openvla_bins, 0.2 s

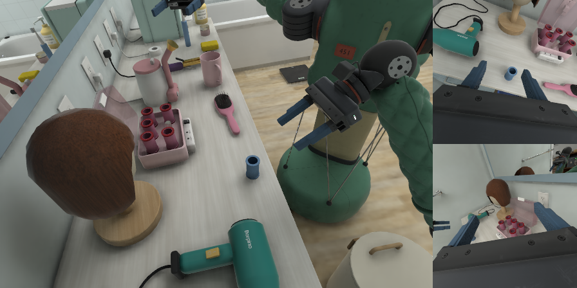R -135 -402 715, -37 74 -56, -91 -18 37, 110. L 162 -27 510, -75 58 33, -24 -69 68, 70. Camera 1384, -10 -69 -72

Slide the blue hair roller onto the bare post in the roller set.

128 128 128 128 128 128 255 117 129 156 133 144 105 162
